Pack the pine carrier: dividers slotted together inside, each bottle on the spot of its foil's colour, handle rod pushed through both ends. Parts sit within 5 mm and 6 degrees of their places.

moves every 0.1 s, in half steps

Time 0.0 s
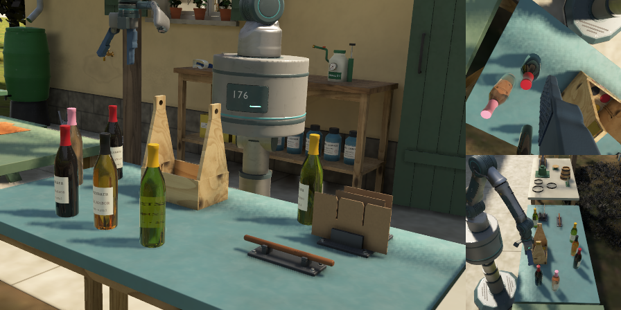C514 R420541704500600500595500469090e478403727

R502498502
B501505500
B504516500
R508496498 B508531500
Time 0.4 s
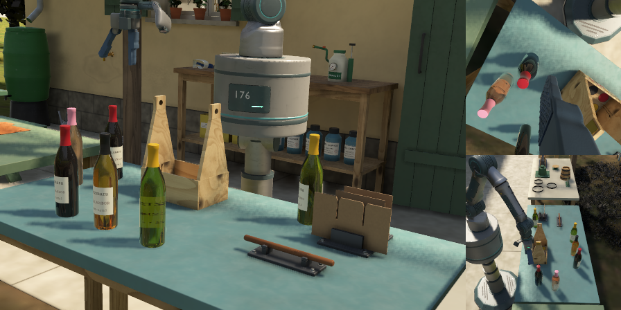C514 R422541703500600500595500469090e480403726

B511544500
B513551500
B513552500
B512548499
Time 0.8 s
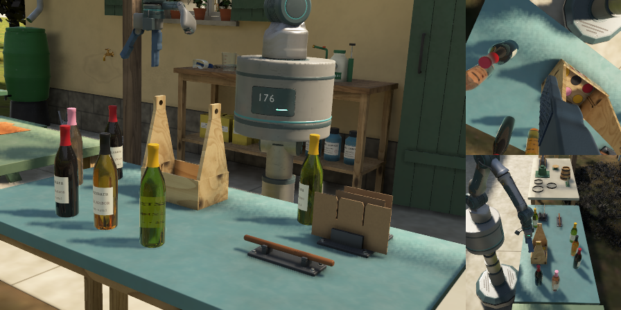C514 R444540690500600500595500469090e498403714

B510539499
B506525500
B502510501
hold
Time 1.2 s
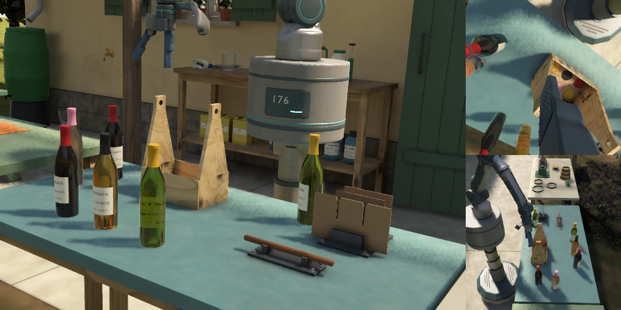C514 R452540685499600500595501469090e508403708

hold
hold
hold
hold
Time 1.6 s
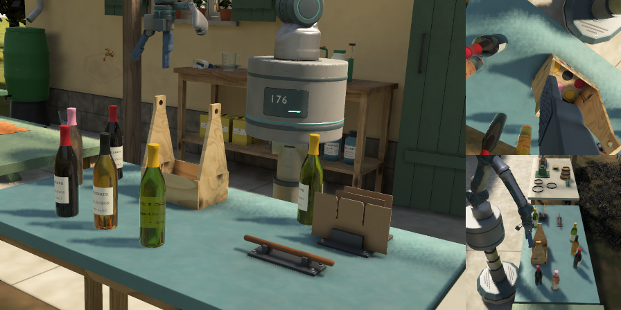C514 R451541685500600500595500469090e508403708

hold
hold
R519500489500500500460
R537504472500498500460
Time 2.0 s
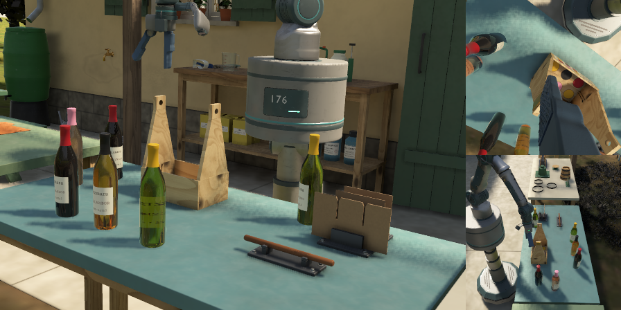C514 R453541683500600500595500469090e509403708

R558510451500492500460
R573514437500486500460
R577516429500480500460
R577516429498478500472
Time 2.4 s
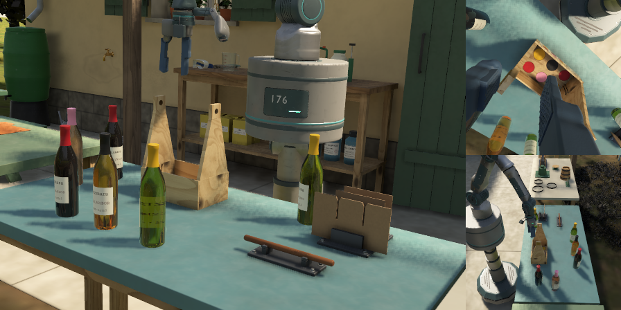C514 R468545669500600501598501481038e514402700

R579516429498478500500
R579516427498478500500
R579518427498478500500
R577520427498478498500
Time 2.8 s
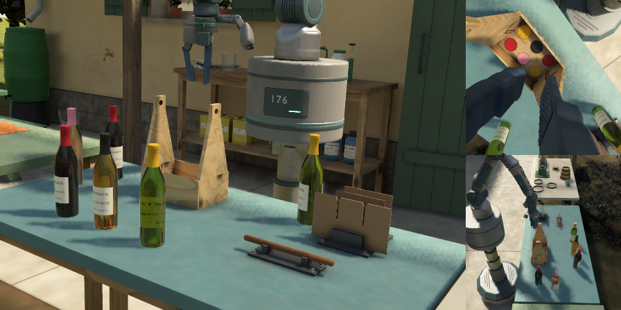C514 R485549653499600500600501497022e520403690

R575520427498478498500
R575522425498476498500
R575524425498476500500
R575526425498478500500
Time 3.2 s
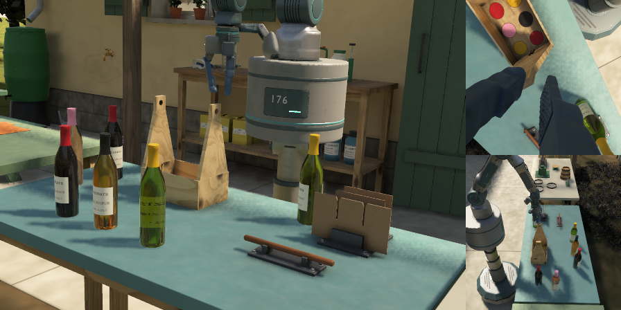C514 R500554637499600500599501514022e526407679

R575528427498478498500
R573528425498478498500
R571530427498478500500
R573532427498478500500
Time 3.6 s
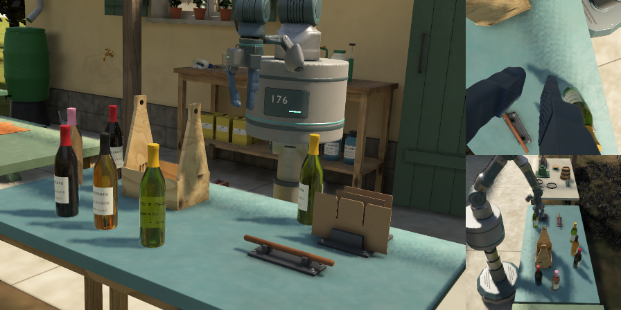C514 R516561621499600500595501530022e533413666

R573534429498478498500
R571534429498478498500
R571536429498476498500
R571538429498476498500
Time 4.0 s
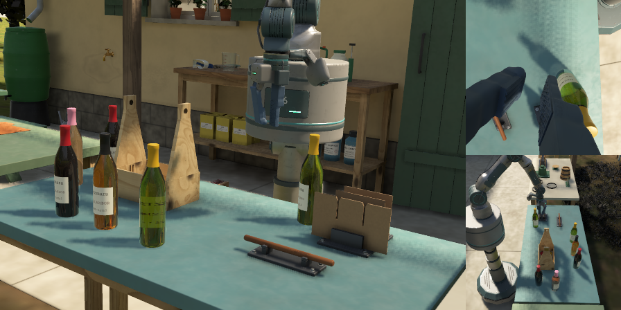C514 R530568607500600500590500544022e541422654

R571538431498478500500
R573538433498478500500
R573538433498478498500
R571538433498478498500
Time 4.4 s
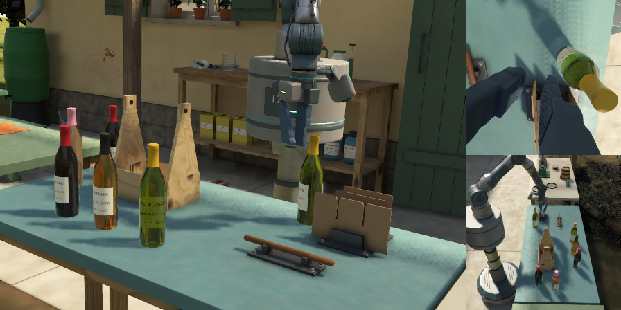C514 R548578590500600500580500560022e551433644

R571540433498478500500
R573540435498478500500
R573540435498478498500
R571540435498478498500
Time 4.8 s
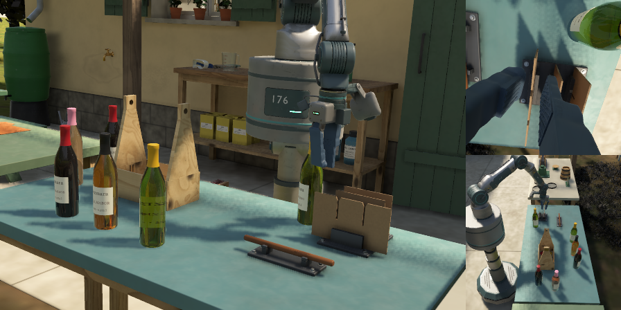C514 R562587577500600500570500571022e561447636

R571540437498478498500
R569536441498480500500
R554528452498486500500
R537520468
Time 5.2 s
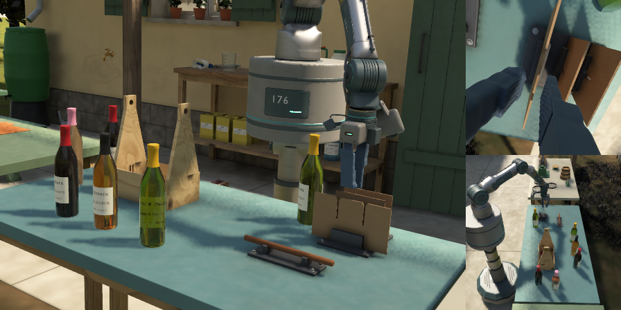C514 R577596563500600500559500581022e570462631

R517508485
hold
hold
hold
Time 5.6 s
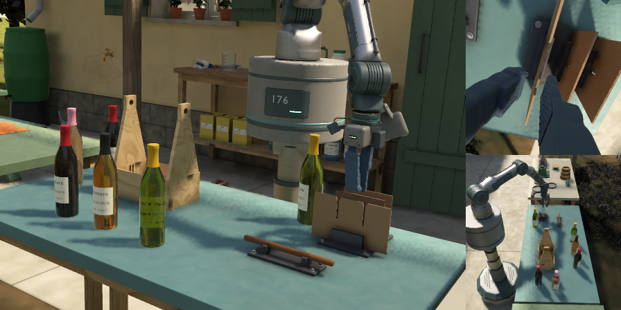C514 R579596562500600500559500581022e571465630

hold
hold
R498496504
R498494504
R498494504
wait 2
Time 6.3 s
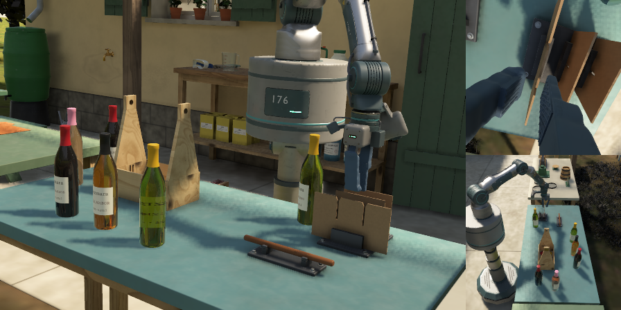C514 R579596562500600500559500581022e571465630

R498516504
R498538504
R496554504
R496556502
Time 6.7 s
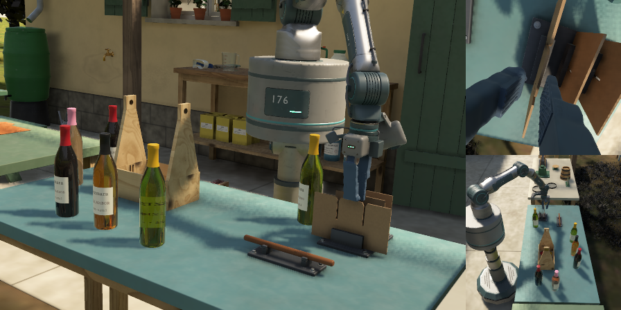C514 R578604562500600500559500581022e571471629

R496542502
R496524500
R496508500
hold
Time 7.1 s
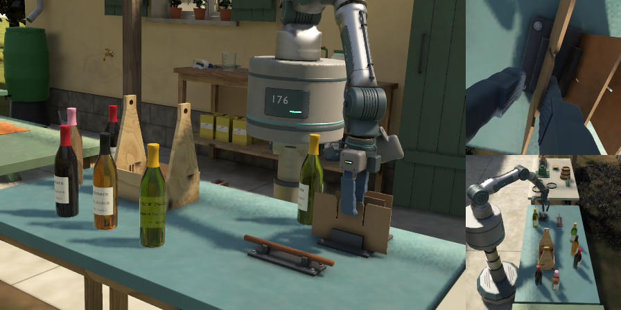C514 R578611562500600500559500581022e570477628

hold
R500496502498500500478
hold
hold
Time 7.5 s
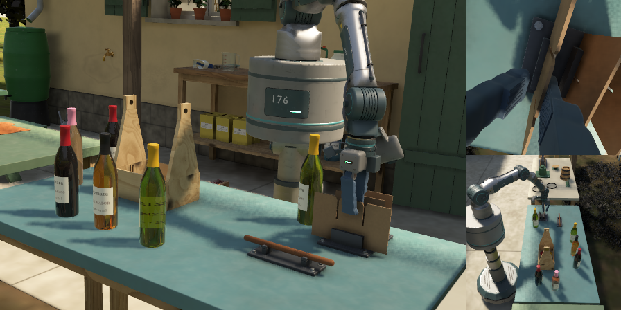C514 R578611561500600499559501581008e570477628

hold
hold
hold
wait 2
R498476504
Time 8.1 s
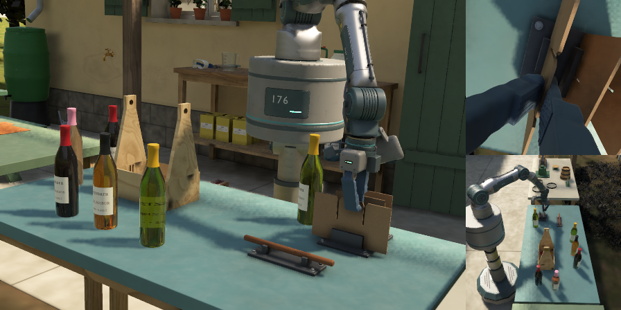C514 R578610561500600499559501581002e570477628

R498456504
R494448508
R485454517
R464454536
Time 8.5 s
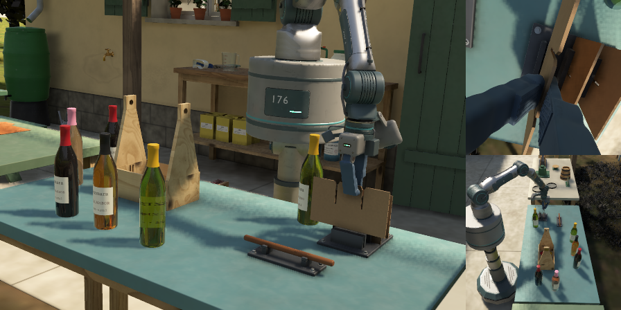C514 R576601564500600498559501581002e569467630

R444450554
R431446567
R429448571
R429450573
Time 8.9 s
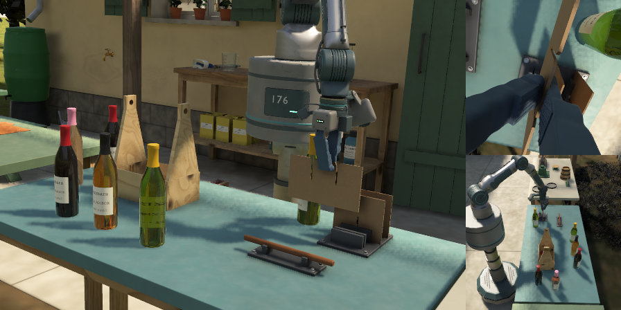C514 R561590578500600498559501581002e561450635

R429454573
R427454573
R427456573
R427458575
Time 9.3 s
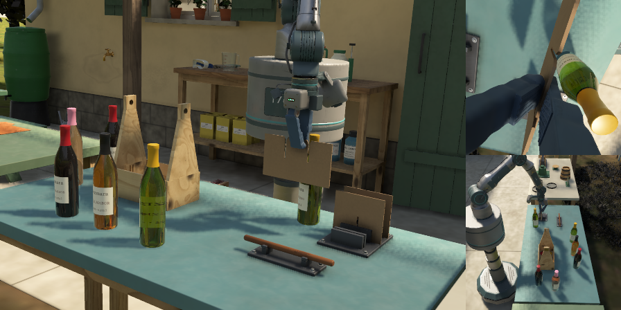C514 R545581593500600498559501581002e551435642

R427458575
R427460575502494500500
R425462573502488500500
R423464573502486502500
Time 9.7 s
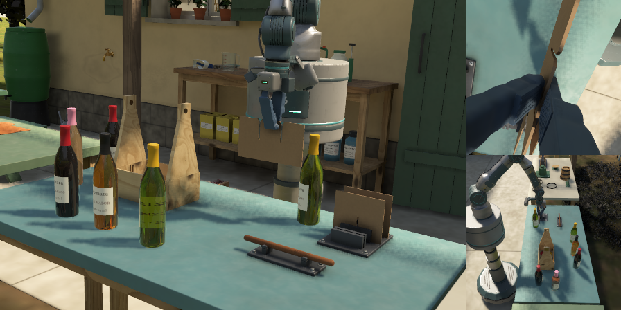C514 R529572609501600498554501584002e541424652

R423464573500484502500
R423466573500482500500
R421468573502482500500
R419470571502482502500
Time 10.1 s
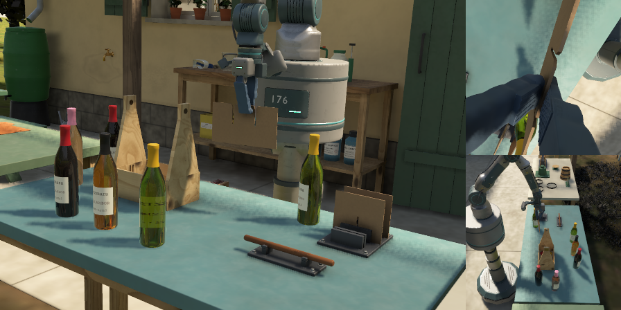C514 R514566623501600498544501590002e531416663

R417472568502484502500
R413474564502484500500
R411478560502482500500
R406482554502482502500
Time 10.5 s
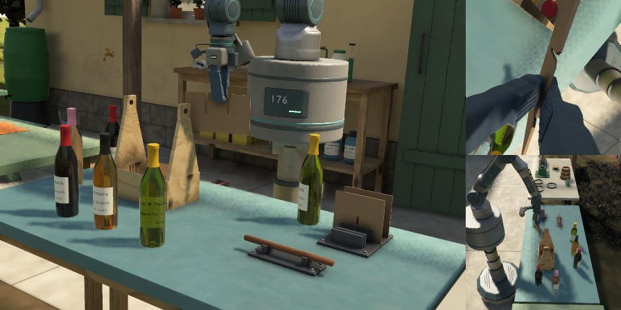C514 R493561638502600499530501595002e520412674

R402486548502482502500
R398490538502482502500
R395498527502484502500
R393512513500484502500
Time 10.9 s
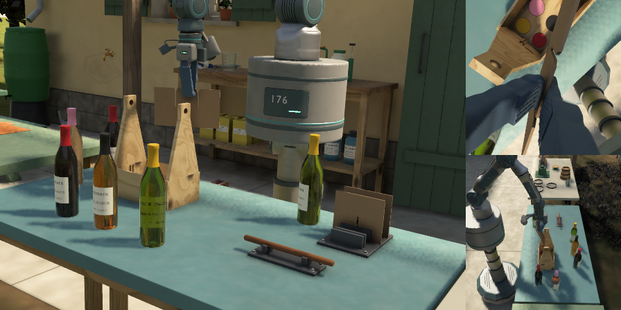C514 R471560646501600499518500598002e509414681

R398524502500484502500
R412544494500488502500
R432560491500492502500
R460562492
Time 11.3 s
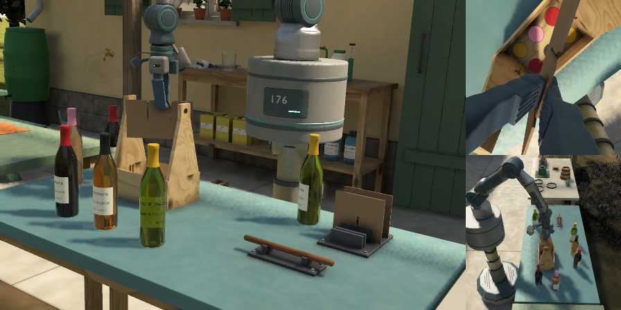C514 R453570645502600500510500600002e496426679

R484550495
R498528498
hold
hold
hold
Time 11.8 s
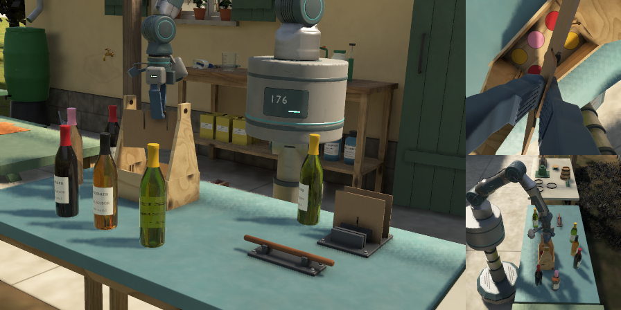C514 R452576644501600499510500600001e493431677

hold
hold
R504498500
R506498500
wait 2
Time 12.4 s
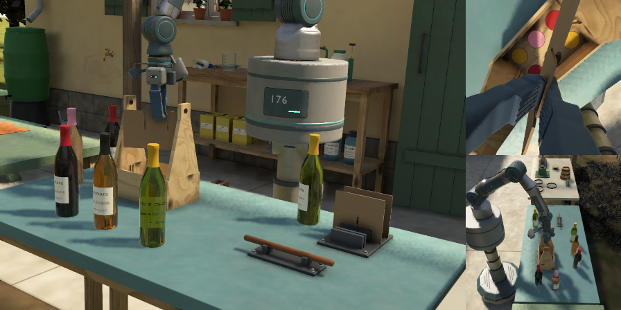C514 R453576644501600499510500600001e493431676

hold
R502504500500506500500
R502510500500514500500
R502518500500522502500
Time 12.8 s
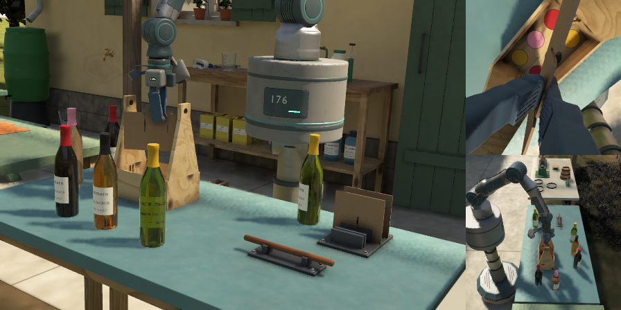C514 R452578644501600500517500599001e492432676

R500524498500528502500
R502526498500530500500
R502526500500530500500
R502524500500528500500
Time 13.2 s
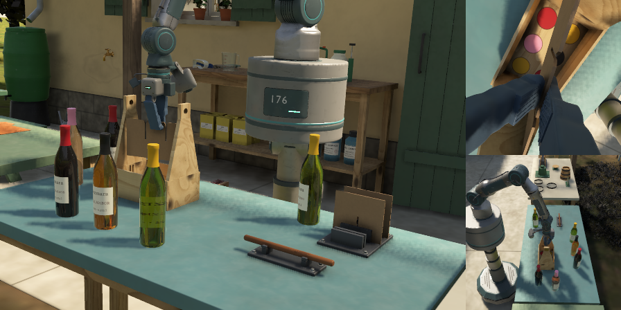C514 R452584643501600500539500592001e490437674

R502526500500528500500
R500526500498528502500
R500524500498526502500
R502524500500518500500
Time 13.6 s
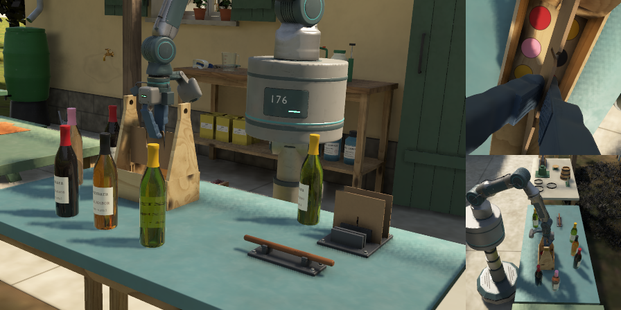C514 R452590643500600499556501583001e488441672

R502526500500508500500
R504528502
R502530502
R502542502
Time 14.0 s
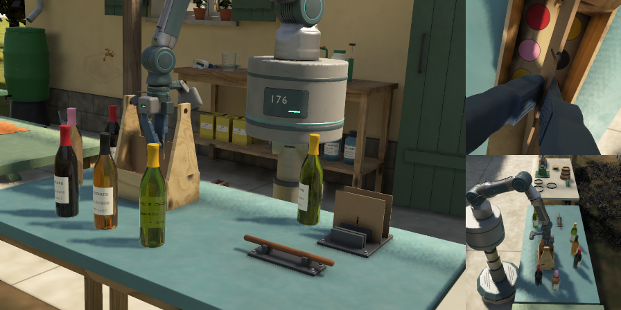C514 R452598643501600499558500582001e486447671

R502554500500502500500
R504552500
R504544500
R502530502
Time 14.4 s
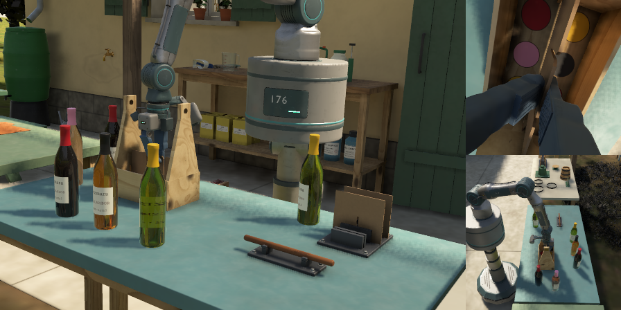C514 R452609643501600499559500581001e483457668

R502520502
R502508502
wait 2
R502498502500500500510
R504498502500500500508
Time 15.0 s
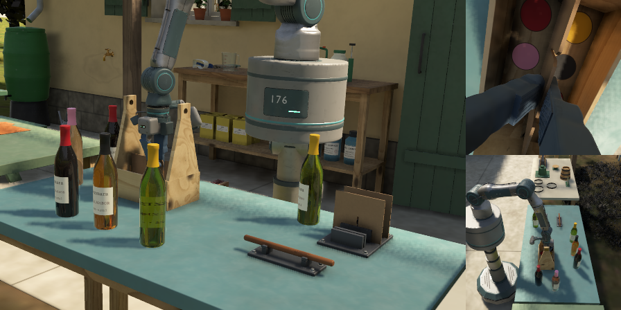C514 R452611643501600499559500581001e482459668

hold
hold
R502498500
hold
hold
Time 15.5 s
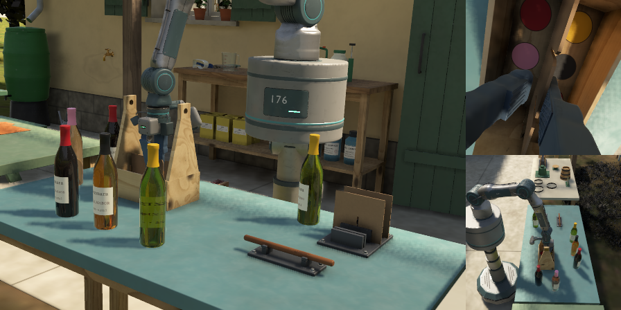C514 R452611643501600499559500581014e482459667

hold
R504476504
R504456504500500500508
R504442502
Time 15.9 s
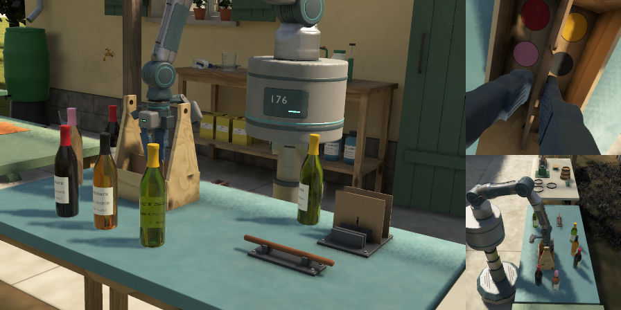C514 R452605643501600499559500581014e483455668

R502436498
R501420486
R499406474
R498406454
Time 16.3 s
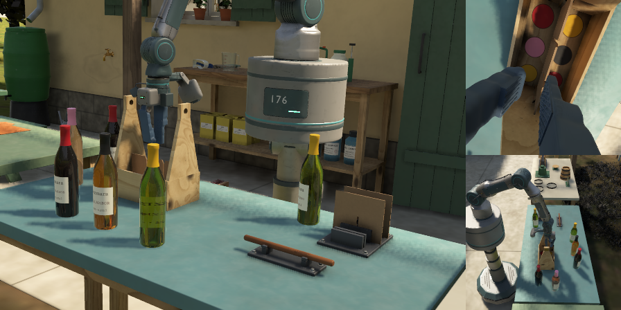C514 R452588639501600499559500581022e488443671

R499416434
R510440416502500502500
R524462405
R544484406
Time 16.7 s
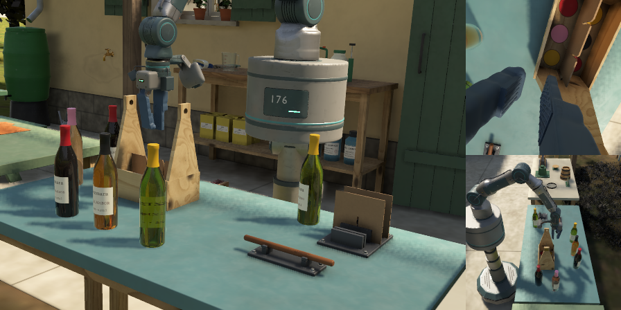C514 R455576620500600500559500581022e497438665

R564500415
R581510429500500502500
R593514440
R600516452
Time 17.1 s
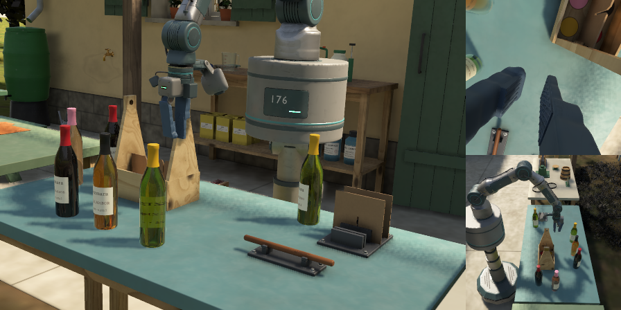C514 R473579605499600501559500581022e507441655

R602516460500500502500
R604514465
R605514469
R605514471500500500500
